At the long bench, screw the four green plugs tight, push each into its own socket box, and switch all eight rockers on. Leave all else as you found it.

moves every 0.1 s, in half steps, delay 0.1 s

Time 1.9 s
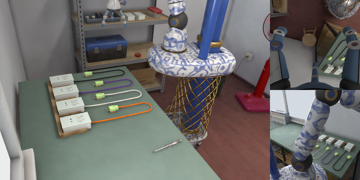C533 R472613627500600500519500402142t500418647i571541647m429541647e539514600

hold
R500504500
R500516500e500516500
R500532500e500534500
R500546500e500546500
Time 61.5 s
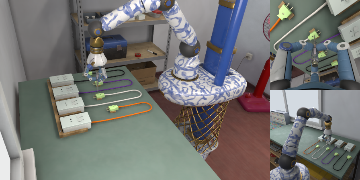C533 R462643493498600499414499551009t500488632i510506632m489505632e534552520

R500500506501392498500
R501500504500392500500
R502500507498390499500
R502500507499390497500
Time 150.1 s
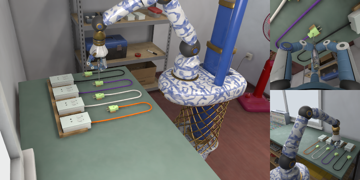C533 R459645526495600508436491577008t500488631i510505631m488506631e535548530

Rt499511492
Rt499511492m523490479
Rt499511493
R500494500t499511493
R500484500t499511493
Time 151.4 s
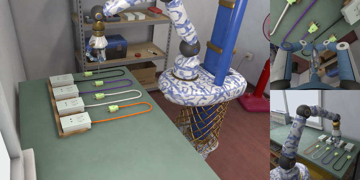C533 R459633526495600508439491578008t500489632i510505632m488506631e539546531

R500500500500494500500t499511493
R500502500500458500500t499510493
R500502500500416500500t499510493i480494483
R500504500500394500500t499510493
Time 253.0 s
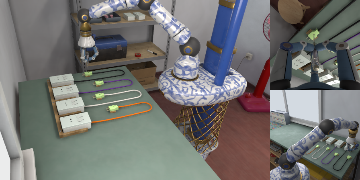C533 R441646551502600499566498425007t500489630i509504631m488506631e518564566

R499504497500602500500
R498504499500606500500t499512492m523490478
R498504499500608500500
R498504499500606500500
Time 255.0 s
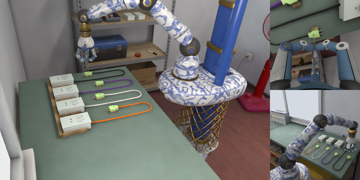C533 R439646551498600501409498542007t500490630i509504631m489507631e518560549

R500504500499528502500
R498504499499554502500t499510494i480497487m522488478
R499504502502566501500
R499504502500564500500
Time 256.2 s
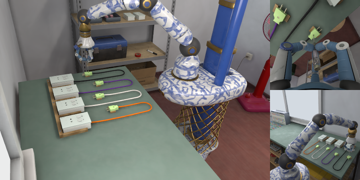C533 R439646551498600502440497580007t500490630i510504631m489507630e518561545

hold
hold
Rt499509495i479500486m522487478
hold
R499504502500506500500t499516488i471494474m530482458
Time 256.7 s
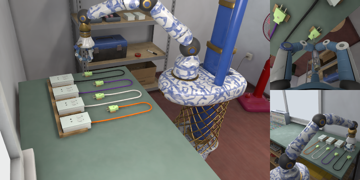C533 R439646551498600502440497580007t500490630i510504631m489507630e518561545

R499506502500512500500t499519484i469491468m532481452
R499508502500524500500t499520484i468491467
R499508502500534500500t499519484m531481456
R499506502500542500500t499519485m530481459
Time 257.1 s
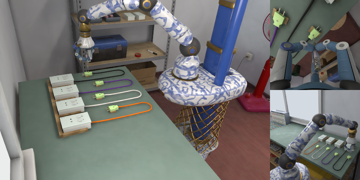C533 R439646551498600502450497586007t500490630i510504631m489508630e518561545

R499506502501544498500t499519485
R500506500501534498500
R502508501500516500500
hold
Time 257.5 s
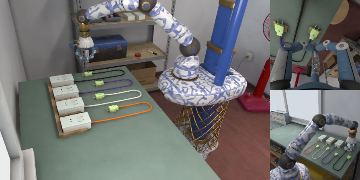C533 R439646551499600502474498597006t500490630i509505630m488507630e517561543

hold
R500506500
R500494500t499516488i471493473m530483464
R500484500500492500500t499514491i473495477m528484468
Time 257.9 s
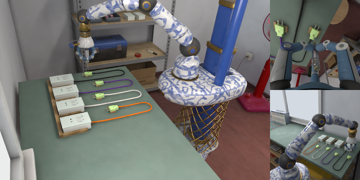C533 R439646551499600502474498597006t500490630i509505631m488507630e518561543

R500484500500456500500t499512492i475496480m527485471
R501492498500418500500t499511493i476497482m526486473
R501498496500398500500t499510494i477497483m525487474
R502498494500392500500t499509494i478498484m525487475
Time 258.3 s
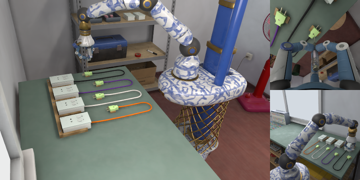C533 R439644551498600502432497573007t500490631i508506631m488506631e519560546

R501498496500392500500t499509494i479498484
R501498498498394499500t499509494i479498485m524488476
R501498498498392499500t499508494i480497485e503502535
R502500501498390499500t499508495i480497486m524489477
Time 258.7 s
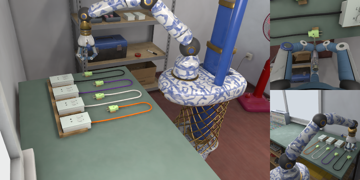C533 R440643550497600499400497504007t500490631i508506631m487506631e520559551

R502500501498392499500t499508495
R500500500498392499500t499508495
R498500499498392499500t499508495i481497486
R497500501498392499500
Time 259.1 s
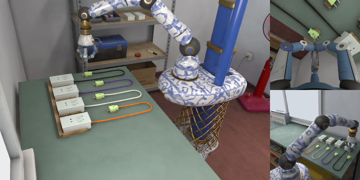C533 R440643550499600496427497432007t500490631i508506631m487506631e519561557

R499500502499392497500
R497500501501392498500
R497500501500392500500
R497502501500392500500
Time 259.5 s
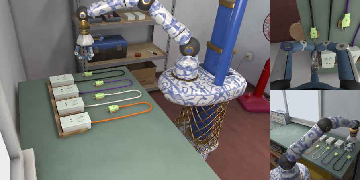C533 R439643550502600497486497401007t500490631i508506631m487506631e517563560

R497502503501392498500t499508495m524490477
R497502501501392498500t499508495
R496500501501392498500t499507495
R498500499501400498500t499507495
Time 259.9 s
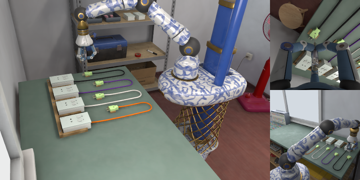C533 R439644551505600500567497426007t500490631i508506631m487506631e515567564

R498502499500436500500t499507495m525490477
R500500500500474500500t499507496i481497487
R500500500t499507496
R500500500t499507496
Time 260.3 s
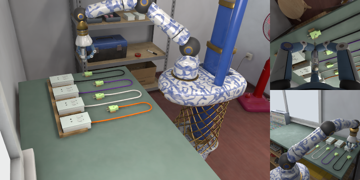C533 R439644551505600501586496449007t500490631i508506631m488506631e514568565

Rt499507495
R500500500501500503500t499507495m525491477
R500500500502500505500t499507495
R502498501502500505500t499507495
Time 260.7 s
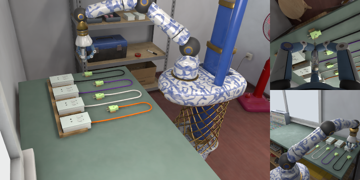C533 R439644551504600502586498448007t500490631i508506631m488506631e515567565

R502498501502500505500t499507495i481497486
R500498500501500504500t499507496
Rt499507496
Rt499507496
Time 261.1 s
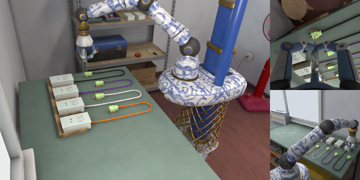C533 R439644551501600503586501448007t500490631i508506631m488506631e516566565

Rt499507495
Rt499507495
R508502501t499507495
R516502502502500501500t499507496
R515502501t499507496
Rt499507496
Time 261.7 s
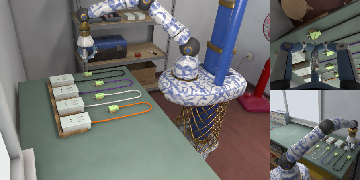C533 R441644551500600504586502448007t500490631i508506631m488506631e518564565

Rt499507495
Rt499507495m525491477
R500500500t499507495
Rt499507496
Rt499507496i481496486
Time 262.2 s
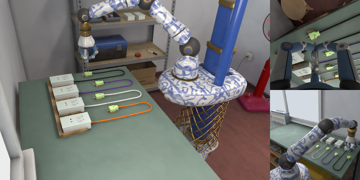C533 R441645551500600504586502448007t500490631i508506631m488506631e518564565

R500500500t499507496
R500502500t499507496
R499504502t499507496
R500506500t499507495
